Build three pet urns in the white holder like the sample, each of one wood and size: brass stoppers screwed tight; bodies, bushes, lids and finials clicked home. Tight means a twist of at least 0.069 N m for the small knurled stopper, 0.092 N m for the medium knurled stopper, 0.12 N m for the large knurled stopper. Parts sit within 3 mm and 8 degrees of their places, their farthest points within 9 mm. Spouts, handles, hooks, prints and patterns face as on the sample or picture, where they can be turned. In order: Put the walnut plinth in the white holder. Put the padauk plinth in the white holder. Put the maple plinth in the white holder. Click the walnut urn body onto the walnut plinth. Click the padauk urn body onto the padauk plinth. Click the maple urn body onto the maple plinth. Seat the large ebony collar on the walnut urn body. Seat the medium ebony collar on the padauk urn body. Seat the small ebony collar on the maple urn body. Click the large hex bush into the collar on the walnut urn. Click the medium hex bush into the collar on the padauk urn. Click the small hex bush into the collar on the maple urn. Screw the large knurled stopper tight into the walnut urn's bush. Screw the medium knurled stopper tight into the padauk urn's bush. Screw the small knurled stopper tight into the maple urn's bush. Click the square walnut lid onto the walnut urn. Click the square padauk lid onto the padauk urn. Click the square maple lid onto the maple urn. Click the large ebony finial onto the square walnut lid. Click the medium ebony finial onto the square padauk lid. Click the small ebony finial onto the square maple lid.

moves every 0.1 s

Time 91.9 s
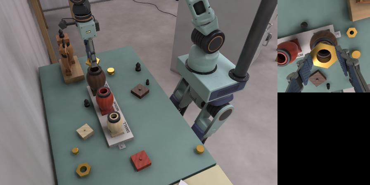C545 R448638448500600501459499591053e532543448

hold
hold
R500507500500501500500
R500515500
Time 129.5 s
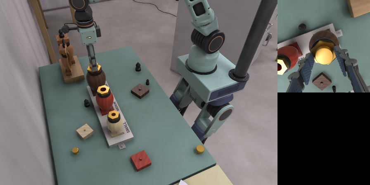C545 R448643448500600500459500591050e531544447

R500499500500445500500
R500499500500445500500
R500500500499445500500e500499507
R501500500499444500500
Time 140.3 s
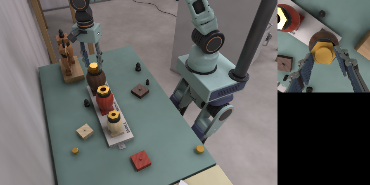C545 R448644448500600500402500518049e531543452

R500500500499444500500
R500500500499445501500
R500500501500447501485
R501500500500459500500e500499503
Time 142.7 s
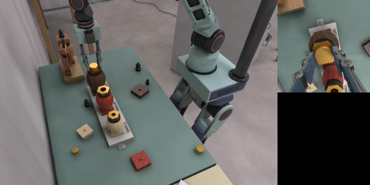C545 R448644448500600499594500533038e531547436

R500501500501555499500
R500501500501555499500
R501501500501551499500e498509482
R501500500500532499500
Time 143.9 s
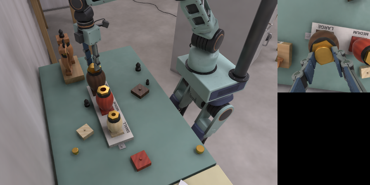C545 R448644448499600500574501433038e531551426

hold
hold
hold
R500500499499510499500
R500500499499518499500
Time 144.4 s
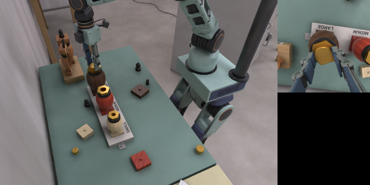C545 R448644448499600500570501429038e531552426

R501500499499514499500
hold
hold
R500501500500502500513
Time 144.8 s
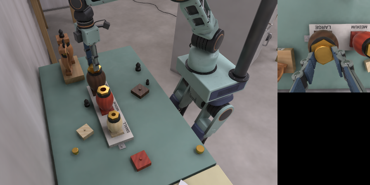C545 R448644448500600500562500421038e531552425

hold
hold
hold
R500499501
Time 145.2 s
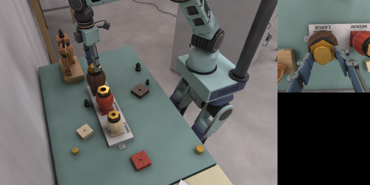C545 R448644447500600500561500421052e531552425

hold
hold
hold
R501491500
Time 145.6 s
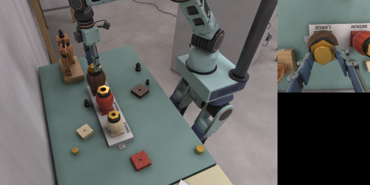C545 R449644448500600500560500420052e531552425

R502481498500499500500
R509478493500498500500
R518483486500496500500
R529494478500491499500
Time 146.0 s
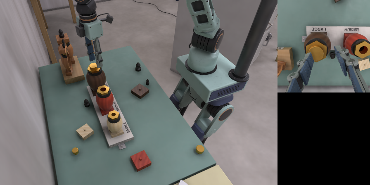C545 R454636443499600500565500424052e537548427

R536505473500485499500
R539512470500478500500e536484505
R540513469500472500500
R540513470500468500500
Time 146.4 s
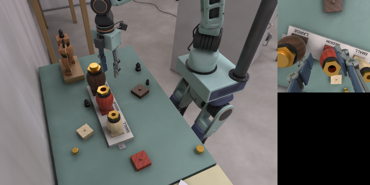C545 R471641430499600500587501451052e553541430

R539513471500466499500
R540513470500465499500
R540513469500466500500
R540513469500466500500
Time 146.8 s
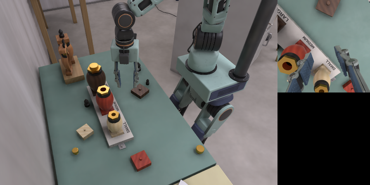C545 R489647417499600500600501502052e563535440

R540512470500466499500
R540513469500465499500
R540513470499465499500
R540513470499466499500
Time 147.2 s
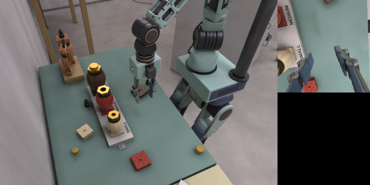C545 R507652404500600500585500553052e567534445

R540513470500466499500
R540513469500465500500
R540513469499466499500
R540513470499466499500
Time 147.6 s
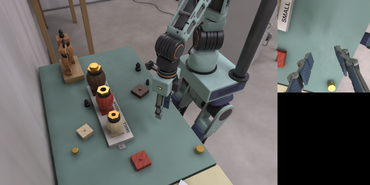C545 R524658391500600500547500588052e569534444

R540513469499465499500
R540513469499466499500
R539513470499468499500e511506481
R540513470500472500500
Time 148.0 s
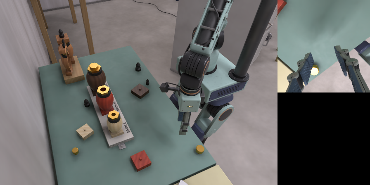C545 R540663379500600500504500600052e573536436

R539513470500477500500
R535513472499484499500
R530514476499491499500
R519514485499496499500
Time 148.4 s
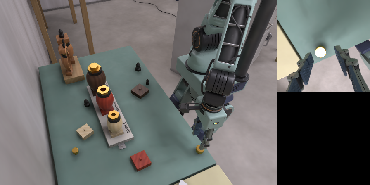C545 R556669367500600501478499597052e578539427

R509513493
R502508498499500500500
hold
hold
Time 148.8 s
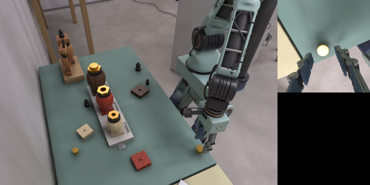C545 R558673366500600500476500597052e579541424

hold
R499510499
R499519499500500499500
R500520499
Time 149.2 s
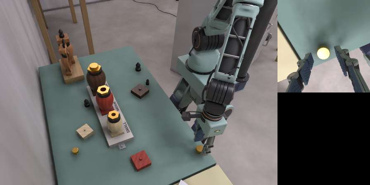C545 R558677365500600500476500597052e579542421

R500515500
R500508501
R500503500
hold
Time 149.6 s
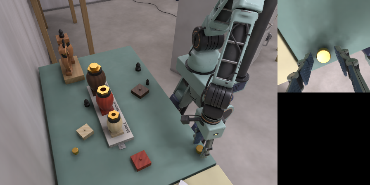C545 R558681365501600500476500597052e579544418

R500500500500500500468
hold
hold
hold
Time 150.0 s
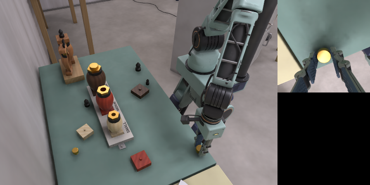C545 R558681365501600500476500597031e579544418

hold
hold
hold
hold
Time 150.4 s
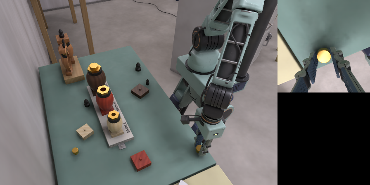C545 R558681365500600500476500597030e579544418

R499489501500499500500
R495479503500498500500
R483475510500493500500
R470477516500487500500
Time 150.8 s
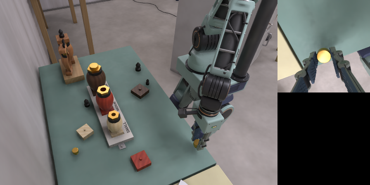C545 R553673368500600500469500595030e577541424

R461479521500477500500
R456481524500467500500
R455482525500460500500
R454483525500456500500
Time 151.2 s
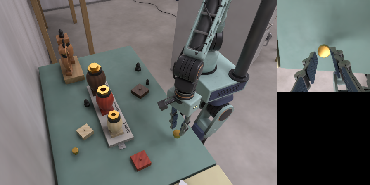C545 R534665378501600500426501568031e569537434

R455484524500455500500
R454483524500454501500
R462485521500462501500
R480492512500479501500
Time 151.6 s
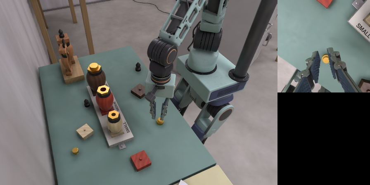C545 R516658388501600499401501515020e563535440

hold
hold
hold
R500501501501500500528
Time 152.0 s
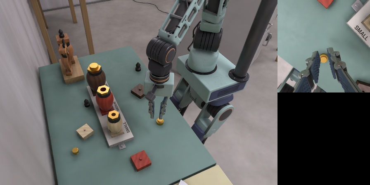C545 R516658388500600500401500513020e563535440

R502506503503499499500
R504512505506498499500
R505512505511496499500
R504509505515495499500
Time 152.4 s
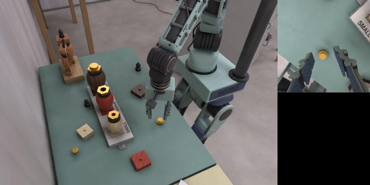C545 R517662389501600509400500510048e561537435

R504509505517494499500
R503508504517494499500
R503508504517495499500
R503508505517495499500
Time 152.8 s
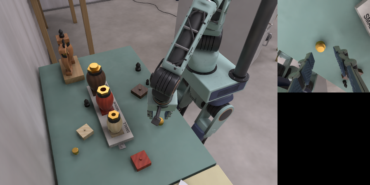C545 R519665391501594534400500502048e560544421

R503508505517494500500
R503507504517494501500
R503507504517494501500
R502507504517494501500
